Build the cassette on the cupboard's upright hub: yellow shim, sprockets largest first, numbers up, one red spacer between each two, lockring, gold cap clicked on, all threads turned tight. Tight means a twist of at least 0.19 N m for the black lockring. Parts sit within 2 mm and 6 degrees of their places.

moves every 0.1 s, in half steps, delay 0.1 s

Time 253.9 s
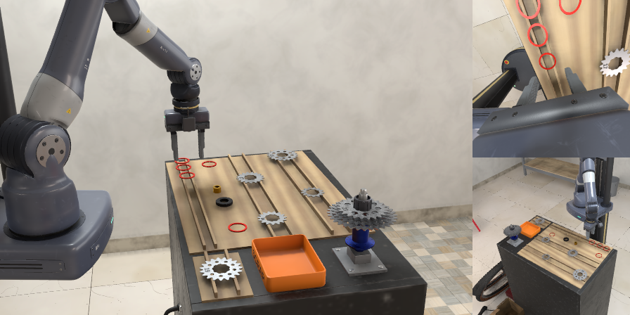C521 R464636609501600500598499520056e428518562

R490540510
R496524501
R500512498
R500506498
hold
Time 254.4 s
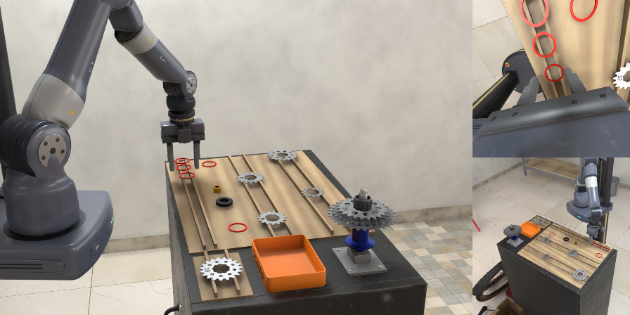C521 R463643611500600500598500520056e430521566

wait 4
R505506495500498500500
R509514492
R507520495
R504518497
R502512498
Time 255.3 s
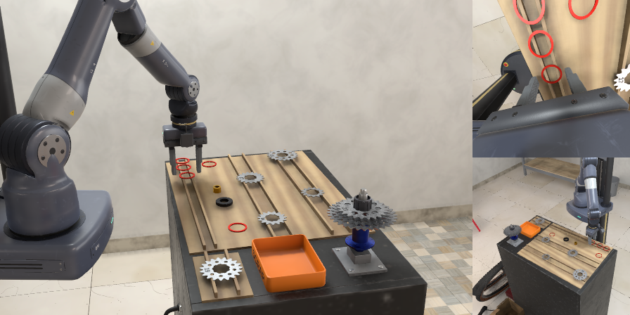C521 R465646610500600500598500521056e432522567

hold
R498498498500500500500
R498498498500500500476
hold
hold
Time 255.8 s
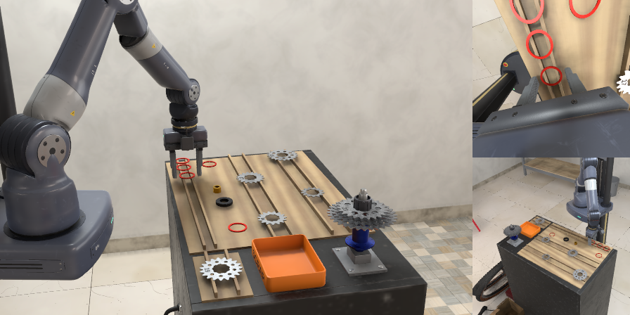C521 R465647610500600500598500521047e433523568

R500498498
hold
hold
R500482498
R503462495
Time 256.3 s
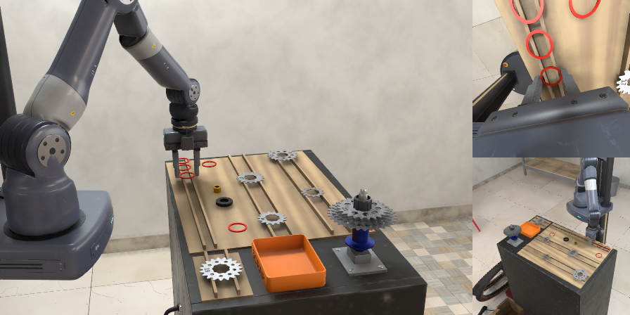C521 R465646610500600500598500521042e432523567

R517444481
R532436464
R551450442
R566466425
R573476418
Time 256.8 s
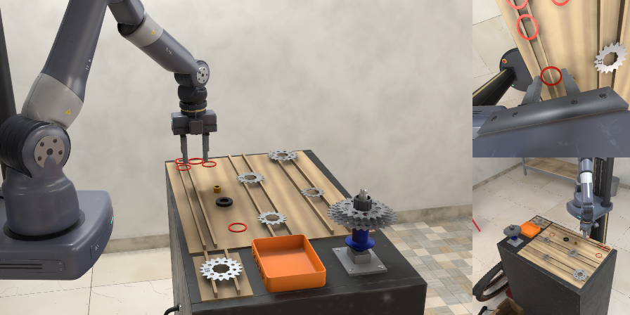C521 R475633598500600500598500521042e432516555

R575478420
R573478420
R573478420
R573478418
R573478418
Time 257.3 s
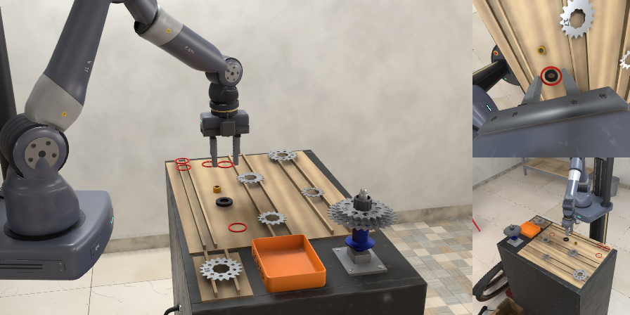C521 R495627576500600500598500521042e439515544

R573478420
R573478420500500500500
R573478418
R573478420
R572478422
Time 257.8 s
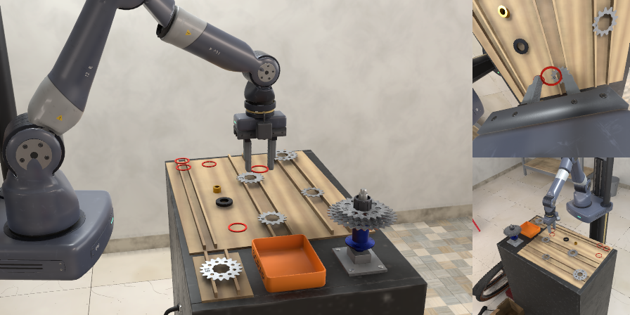C521 R515621555500600500598500521042e447518535

R573480418
R573478418
R571478420
R571478420
R571478420
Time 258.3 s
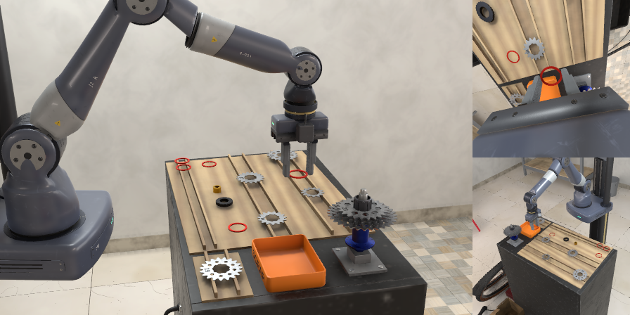C521 R535615532500600500598500521042e458525526

R571476420
R573474420
R570472423
R566474425
R552486440
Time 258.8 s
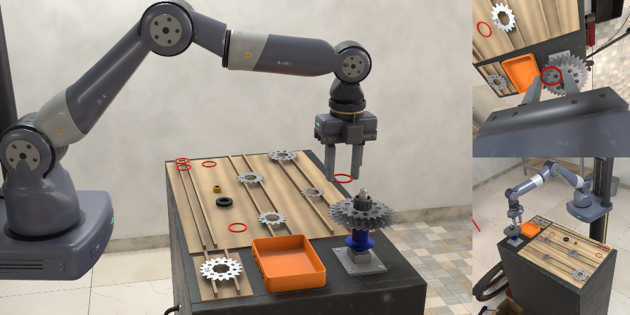C521 R554608511500600500598500521042e471539516

R537502459
R519514478
R506524491
R500520498
R498514500
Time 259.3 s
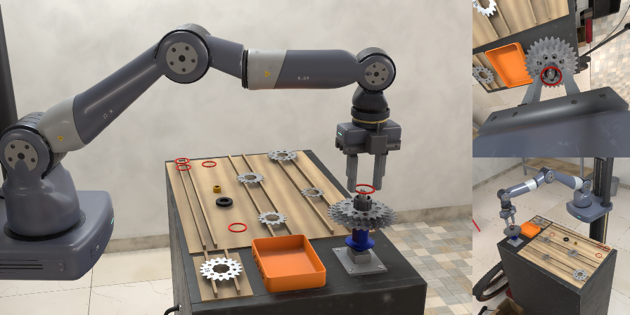C521 R560612505500600500598500521042e476547514

R496506501
R496502501
R498500498
hold
hold
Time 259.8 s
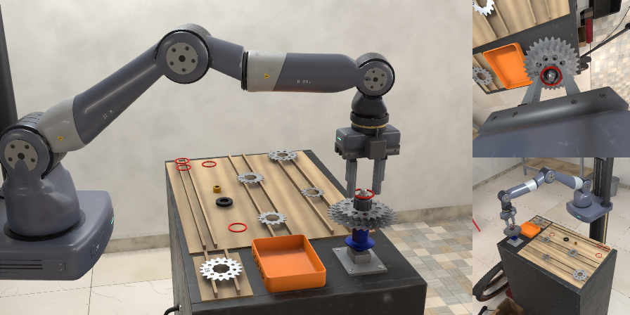C521 R560614505500600500598500521042e476547514

R498498500
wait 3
R498500498
R498502498
R498504500
R498506500
R498508500
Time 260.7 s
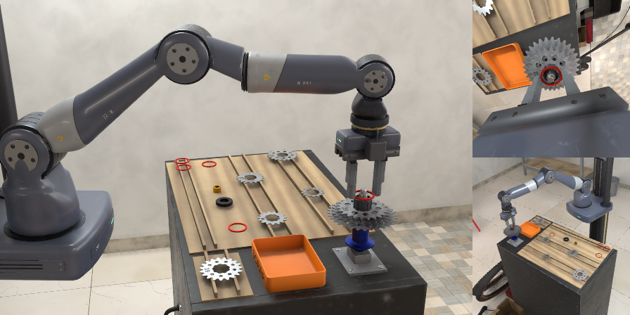C521 R560615505500600500598500521042e476547514

R498508498
R496508499
R496508499
R498508500
R498508500
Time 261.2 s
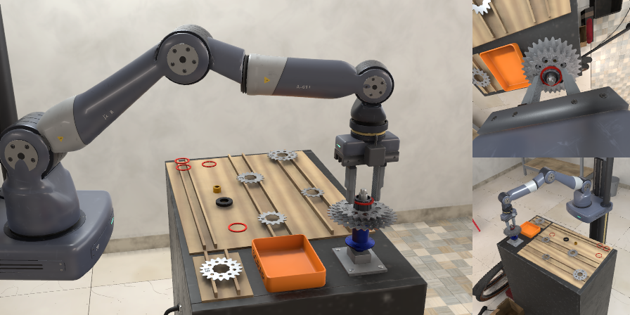C521 R559617505500600500598500521042e476547514

R498508500
R498508500
R498508500
R498508500
R498506500
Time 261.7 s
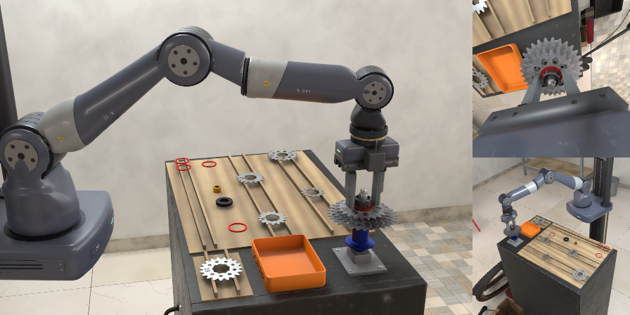C521 R560620505500600499598500521042e477548514

hold
hold
hold
R498500500500500500514
hold
R498498498
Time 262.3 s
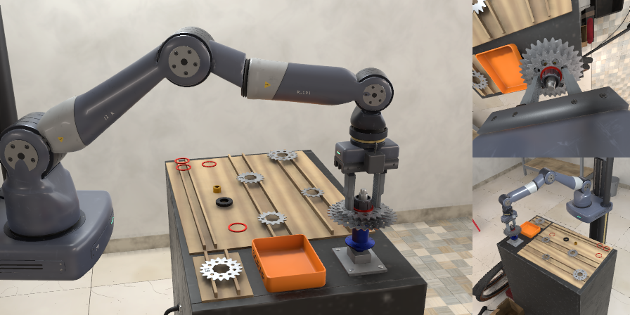C521 R560621506500600499598500521054e477548514

hold
hold
hold
R498482500
R498462500500500500540
R495442507502500500540
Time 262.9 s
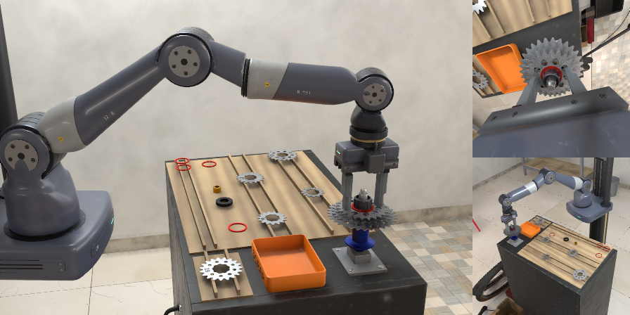C521 R560619505500600499598500521056e477548514

R493438518502502500540
R488458547504504499535
R483488576506506501500
R476508596506506501500
R474516604506508501500
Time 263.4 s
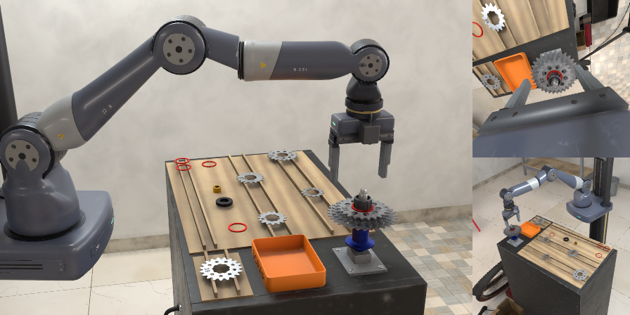C521 R558609515500600502598500519095e474543518

R475516608508508501500
R476518606508508501500
R474518606508508501500
R474516604508506499500
R474516606508506499500
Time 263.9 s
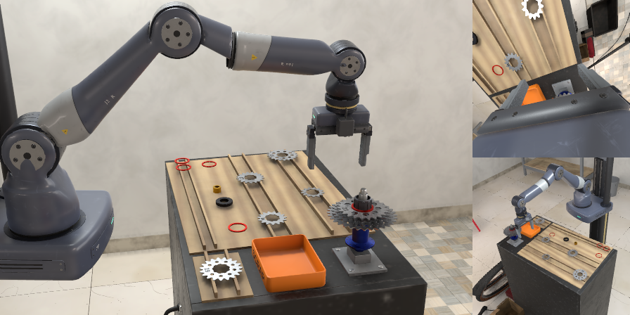C521 R551614547500600510599499511103e469538532

R474516606508508501500
R476518606508508501500
R474518606508508501500
R474516604508508501500
R474516604510508500500
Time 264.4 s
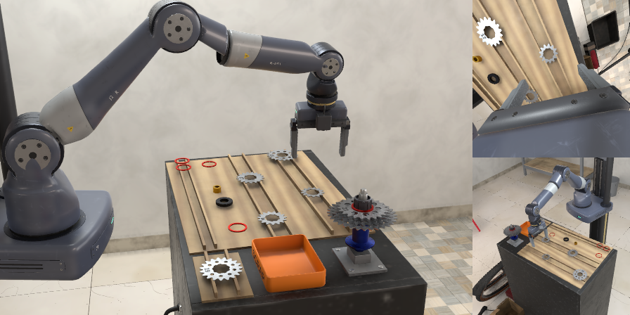C521 R546619574501599516600499504103e468538542

R475516602510508498500
R476518604508508499500
R474516606508506501500
R476516604508506501500
R474516604508508501500
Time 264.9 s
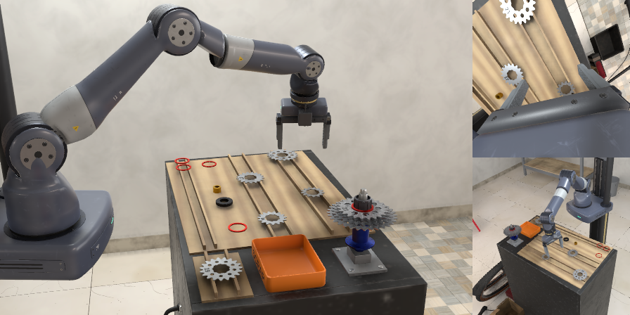C521 R539625606502597524600499496103e466545557

R474516604508508501500
R476516604510508498500
R475518602508508499500
R477522600508508501500
R478530595508506501500
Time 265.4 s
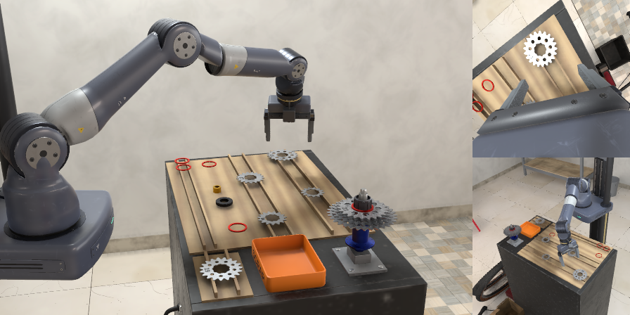C521 R533630635504595530599499489103e464556571

R483540566506504499500
R488546537504502499500
R494538513
R499524504
R498512500
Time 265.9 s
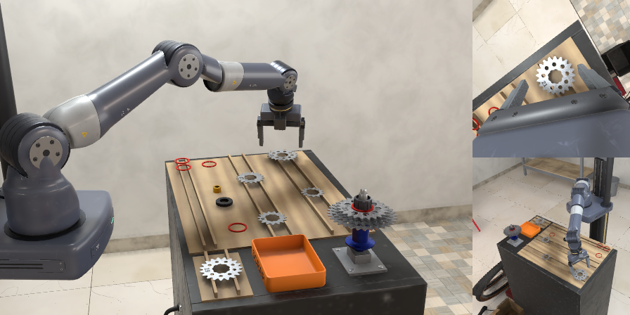C521 R531640648505594534599500486103e465566576

hold
R497500496
hold
hold
hold
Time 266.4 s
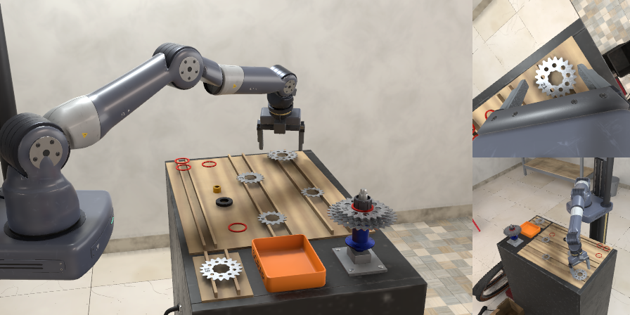C521 R531642648505594534599500486103e465566577

hold
hold
hold
R497496496
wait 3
R503504495
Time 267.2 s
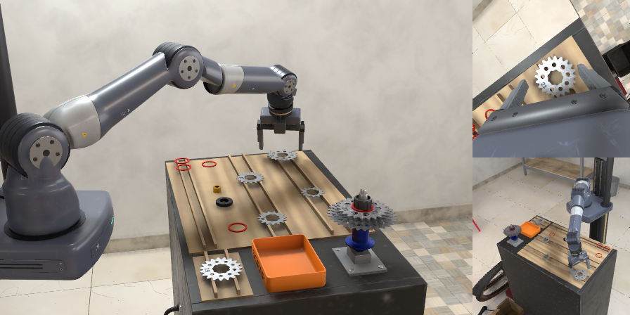C521 R531642648505594534599500486103e465566576

R507512493500502498500
R505518493
R499516496
R498510498
R498502498
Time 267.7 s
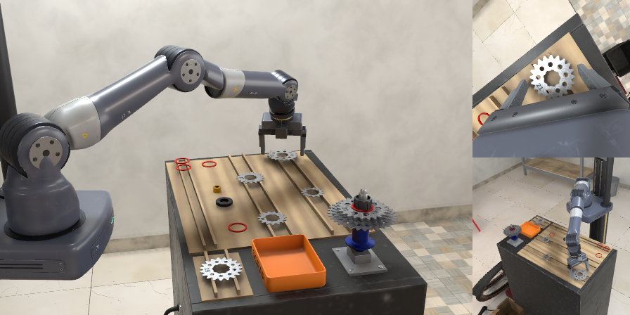C521 R532646647506594534599499485103e465568576

hold
R498498498502500500476
hold
hold
hold
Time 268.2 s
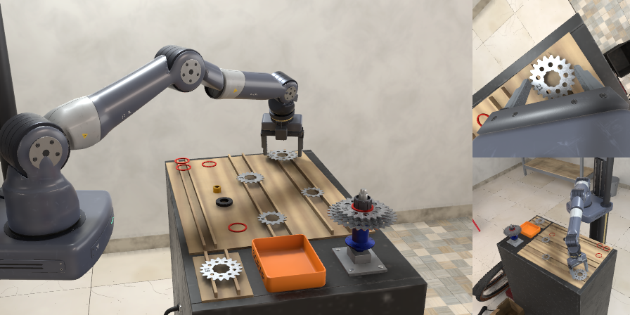C521 R532646647506594534599499485089e465567576

hold
hold
R497480496
R499460492
R503440473
R509432450
